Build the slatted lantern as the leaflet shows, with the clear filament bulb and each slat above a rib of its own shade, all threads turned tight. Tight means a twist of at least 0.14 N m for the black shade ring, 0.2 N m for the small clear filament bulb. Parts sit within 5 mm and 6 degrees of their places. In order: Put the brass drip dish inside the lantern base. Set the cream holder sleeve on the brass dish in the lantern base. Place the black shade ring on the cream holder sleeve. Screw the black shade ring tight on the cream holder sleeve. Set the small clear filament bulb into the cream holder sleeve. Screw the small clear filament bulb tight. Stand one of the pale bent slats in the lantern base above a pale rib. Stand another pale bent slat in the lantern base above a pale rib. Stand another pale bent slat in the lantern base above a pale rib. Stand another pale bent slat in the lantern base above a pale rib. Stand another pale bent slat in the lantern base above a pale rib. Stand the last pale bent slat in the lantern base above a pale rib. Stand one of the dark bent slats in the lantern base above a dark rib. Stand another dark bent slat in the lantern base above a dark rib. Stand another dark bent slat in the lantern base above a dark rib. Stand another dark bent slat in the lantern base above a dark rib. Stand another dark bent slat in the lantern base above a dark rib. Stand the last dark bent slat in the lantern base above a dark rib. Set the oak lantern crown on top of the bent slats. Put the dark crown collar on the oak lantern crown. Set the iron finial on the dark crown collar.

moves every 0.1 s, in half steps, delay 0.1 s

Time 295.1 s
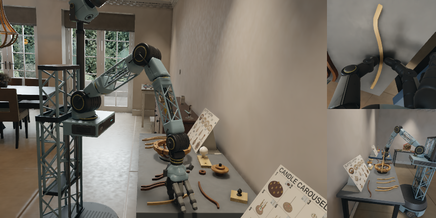C512 R519666527500600501550501413015t500480676i530624657m500518678r470625657e476504580

hold
R500504500t500505500m500496500
Rt500505500m500496500
Rt500502499m500498499
Rt500505498i500496504m500493497r500497503
Rt500508496i500493506m500487494r500493506
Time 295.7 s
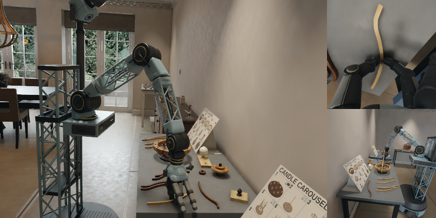C512 R519666527500600501550501413007t500484676i530624657m500514678r470625657e476504580

R500502498t500509496i500493506m500487494r500493506
R500494498i500492506m500487495r500492506
R498482500t500509497i500492506r500492506
R492472506i500492506r500492506
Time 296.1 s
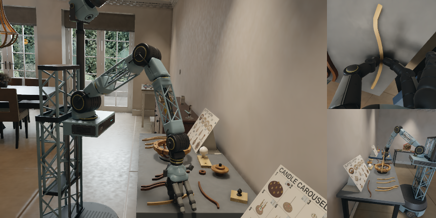C512 R519666527500600501550501413004t500485675i530617663m500513677r470617663e476504580

R480470517i500492505r500492505
R455478533500502500500i500492505r500492505
R430486550500504500500i500492505r500493504
R418496561500506502500i500492505r500493504
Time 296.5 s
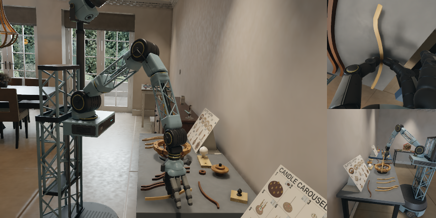C512 R515661530500600500549500413004t500485676i530607670m500513677r470607670e472498582

R420506560
R443518546500502502500i500496502r500495503
R467524525502502500500
R486524508
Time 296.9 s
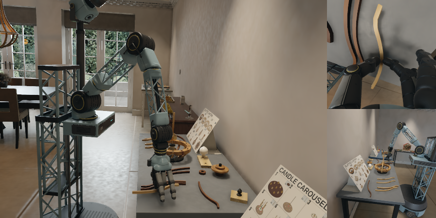C512 R499662542500600500547500412004t500485676i530600675m500513677r470600674e467491585

R494522502i500498500r500499500
R500514502
Ri500497501
Ri500498501r500498501
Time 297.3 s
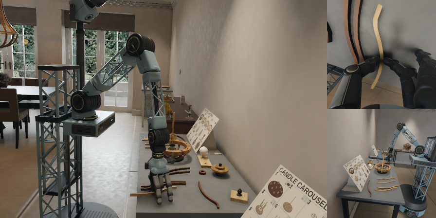C512 R498666543500600501546501411004t500485676i530597675m500513677r470598675e468493582

hold
Rt500506497m500490496
Rt500502499i500501500m500497499r500501500
Rt500499500m500501500r500502499
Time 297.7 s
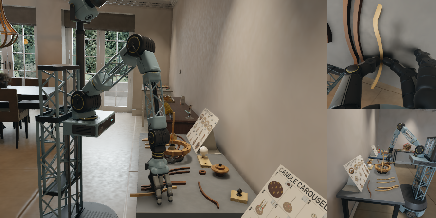C512 R498666543500600501546501411005t500485676i530595676m500513677r470596676e468493582

hold
R500498500t500499500m500501500
R500486500t500499500
R498472498500502500500t500497500m500503500
R488456496500506500500t500493500i500509495m500506500r500509495
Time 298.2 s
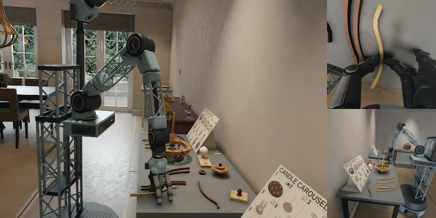C512 R498666543500600501546501411008t500484676i530596676m500515678r470598675e467492583

R472446493500512500500i500516491r500516490
R441444484500524500500i500517490r500520487
R415454479500534500500i500516489m500502500r500516489
R401488475500538502500i500513490r500511491
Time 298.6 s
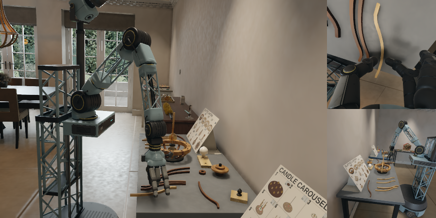C512 R491655541500600501537500407020t500478676i530610668m500520678r470612667e460484586

R403524475500538502500i500510492r500506495
R425550480500530502500i500506495r500503497
R452556485500520500500i500503497r500505496
R476552495500510500500
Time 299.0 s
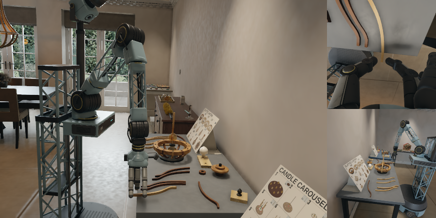C512 R472658536500600501512501401021t500477676i530623658m500521678r470622660e454483579

R492544498
R500530500r500501499
R502520502
R500510502
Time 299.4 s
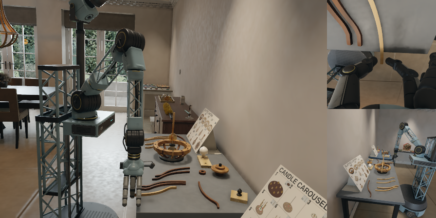C512 R469667535500600501508501400021t500477676i530624657m500521678r470625657e455489570

R500504500
hold
R500500500
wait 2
Rt500503500m500497500
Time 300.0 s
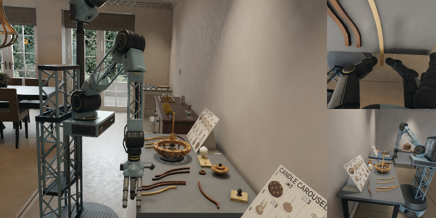C512 R469668535500600501508501400021t500477676i530624657m500521678r470625657e456490569

Rt500505500m500495500
hold
Rt500505500m500495500
Rt500505500m500495500
Rt500505500m500495500
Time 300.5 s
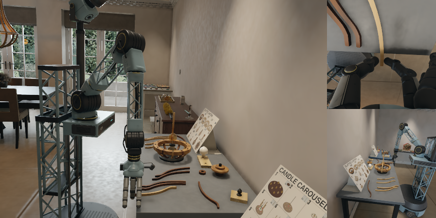C512 R469668535500600501508501400013t500481676i530624657m500517678r470625657e456490569

Rt500505500m500495500
Rt500501500m500498499r500499501
Rt500501499i500496503m500496498r500496503
Ri500495504r500495505
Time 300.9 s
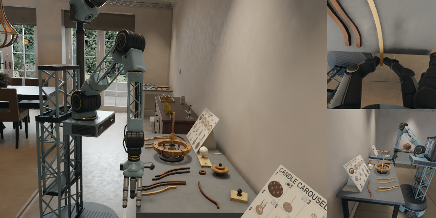C512 R469668535500600501508501400006t500485676i530624657m500514679r470625657e456490569

R500494500t500503499i500495504m500495499r500494505
R500484500t500504499i500497503m500495499r500493505
R502468500i500497503r500495504
R502456502i500496504m500495498r500496503
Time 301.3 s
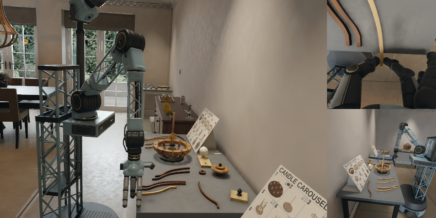C512 R470667535500600501508501400006t500484676i530619661m500513679r470618663e455489570

R510438502t500503499i500494504r500497502
R518418501
R530402501
R538398503
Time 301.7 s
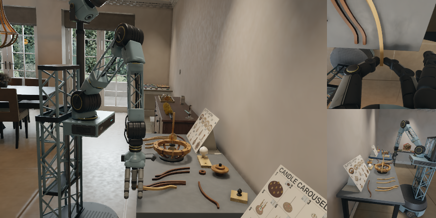C512 R471654536500600501508500400005t500485676i530613666m500513678r470613666e452480581

R550402504
R560408504
R570416504
R576424506
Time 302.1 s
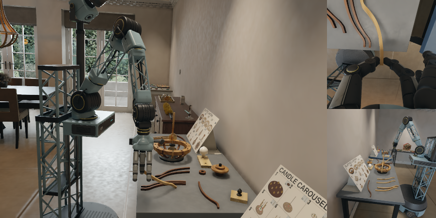C512 R481633537501600500508500400005t500485676i530613666m500513678r470613666e448471596

R582432507
R586442507e517504535
R573448516500498500500e511502534
R549450535500494500500e491488532
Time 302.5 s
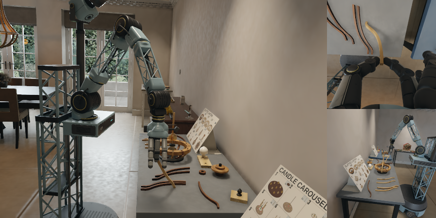C512 R498619538500600501508501400005t500485676i530613666m500513678r470613666e449470605

R526444559500488498500
R513440586500482498500
R507438606500480500500
R501438614500478500500
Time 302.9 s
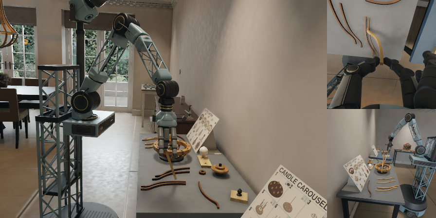C512 R505607550500600500516500401005t500485676i530613666m500513678r470613666e442464614

R500442616502476500500
R498446618502476500500
R498450620502476500500
R496454622502474500500
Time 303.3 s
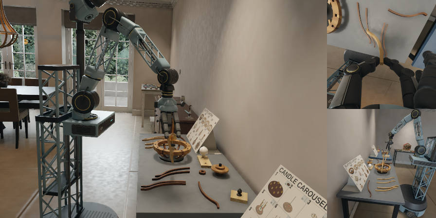C512 R505595574501600500532500405005t500485676i530613666m500513678r470613666e426456623

R496456620502474500500
R494460622504474500500
R494462624504474500500
R494466624502474500500
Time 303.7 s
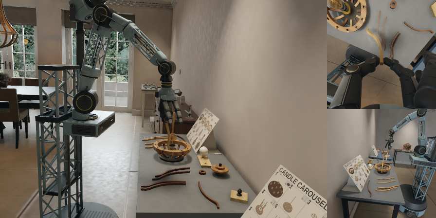C512 R504585600502600501549500413005t500485676i530613666m500513678r470613666e411452627

R496470624502474500500
R496472626504474500500
R496476628504474500500
R498480628502474500500
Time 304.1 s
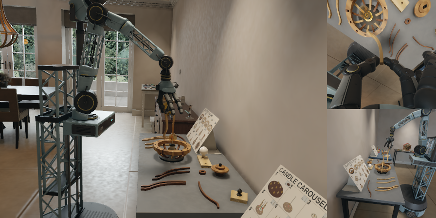C512 R503579626502600502565500424005t500485676i530613666m500513678r470613666e402450629

R500488628502474500500
R502496628504476500500
R504506626504476500500
R510516620504476500500
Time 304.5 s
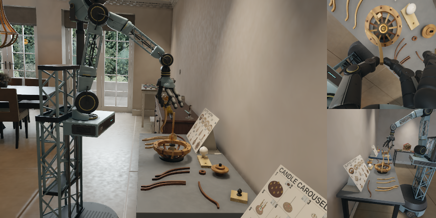C512 R502576653502600502578500437005t500485676i530613666m500513678r470613666e402451633

R515530596504480500500
R522536559502486500500
R519534525
R514522506502498498500
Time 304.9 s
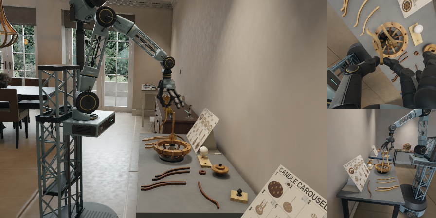C512 R505581673501600503586501449005t500485676i530613666m500513678r470613666e410452639

R508512498
R504506496
R502504498502500500500
hold
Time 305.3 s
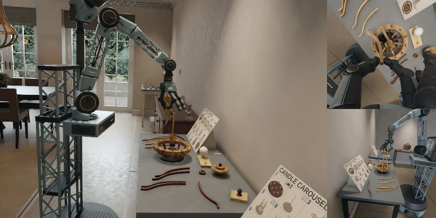C512 R507584674502600504587500450005t500485676i530613666m500513678r470613666e413453640

hold
R500500500498500502500t500504498i500501500m500493497r500501500
R502500500494500502500t500508497i500499501m500487495r500499501
R504500500490500504500t500512495i500494504m500481491r500494504
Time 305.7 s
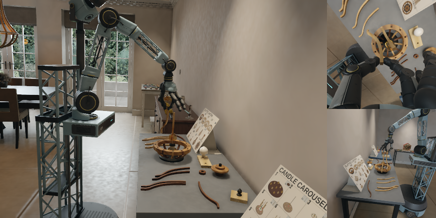C512 R507585674501600504587501450005t500485676i530613666m500513678r470613666e414453640

R506500500484498508500t500513495i500492505m500480491
R508500498478498511500i500492505r500492505
R510500498474498513500t500512495i500492505r500492505
R510500498472498515500i500492505r500492505
